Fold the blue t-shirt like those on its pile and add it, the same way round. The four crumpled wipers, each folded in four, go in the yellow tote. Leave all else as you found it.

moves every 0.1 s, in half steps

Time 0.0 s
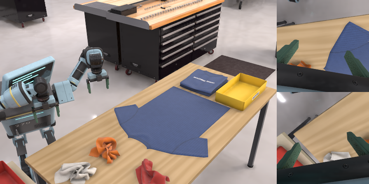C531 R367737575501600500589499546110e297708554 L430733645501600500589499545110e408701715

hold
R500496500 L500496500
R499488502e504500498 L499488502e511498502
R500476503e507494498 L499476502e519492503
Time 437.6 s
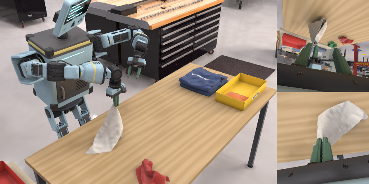C531 R462730598500600500437500422002e393660569 L485715652475567430594500466050e487678766

R496424483500504500500
R495426482
R496426480499504502500
R496426478499506502500
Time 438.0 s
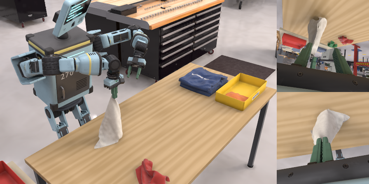C531 R461713594500600500435500424002e389652569 L485715652475567430594500466050e487678766

R494426476500508500500
R494428473500508500500
R491430471500510500500
R491430468500512500500
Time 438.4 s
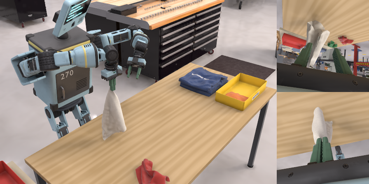C531 R460698589500600500431500428002e385646569 L485715652475567430594500466050e487678766

R492432464499514502500
R489450455499520502500
R487468448500524500500
R486484453500522500500
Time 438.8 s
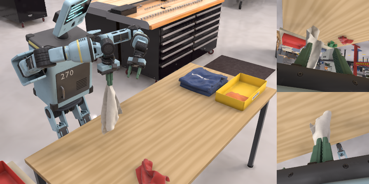C531 R457686579500600500421500438002e381642569 L485715652475567430594500466050e487678766

R489494467500518500500
R495500482
R500500494499504502500
hold
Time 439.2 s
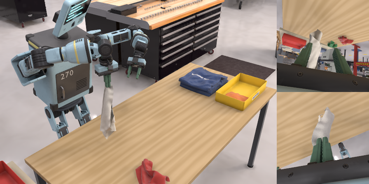C531 R455686575499600500416500445002e380642567 L485715652475567430594500466050e487678766

hold
hold
hold
hold
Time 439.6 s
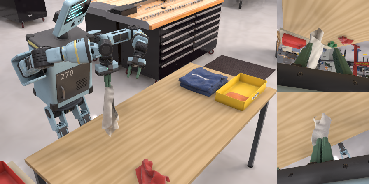C531 R455686575499600500416499445002e380642567 L485715652475567430594500466050e487678766

hold
hold
hold
hold
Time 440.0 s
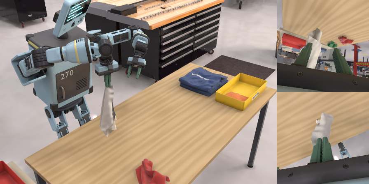C531 R456686575499600500416499445002e380642567 L485715652475567430594500466050e487678766

hold
hold
hold
hold
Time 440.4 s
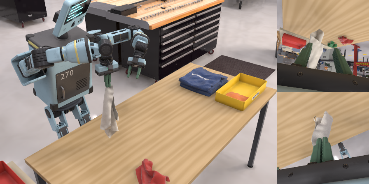C531 R456686575499600500416499445002e380642567 L485715652475567430594500466050e487678766

hold
hold
hold
hold
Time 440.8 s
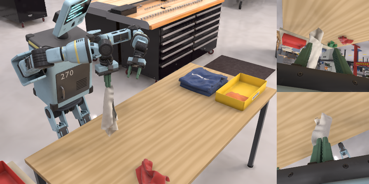C531 R456686575499600500416499445002e380642567 L485715652475567430594500466050e487678766

hold
hold
hold
hold
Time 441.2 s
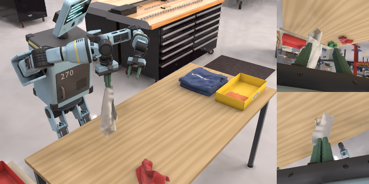C531 R456686575499600500416499445002e380642567 L485715652475567430594500466050e487678766

hold
hold
hold
hold
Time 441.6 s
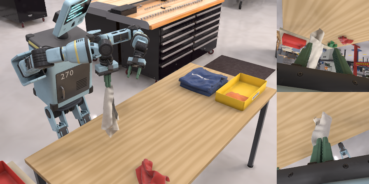C531 R456686575499600500416499445002e380642567 L485715652475567430594500466050e487678766

hold
hold
hold
hold
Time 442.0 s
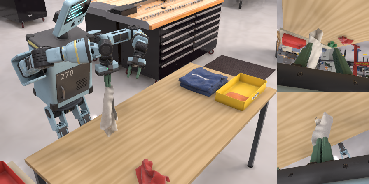C531 R456686575499600500416499445002e380642567 L485715652475567430594500466050e487678766

hold
hold
hold
hold
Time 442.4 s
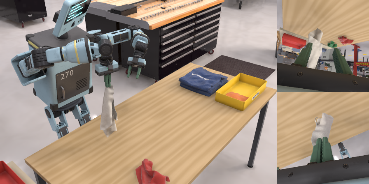C531 R456686575499600500416499445002e380642567 L485715652475567430594500466050e487678766

hold
hold
hold
hold
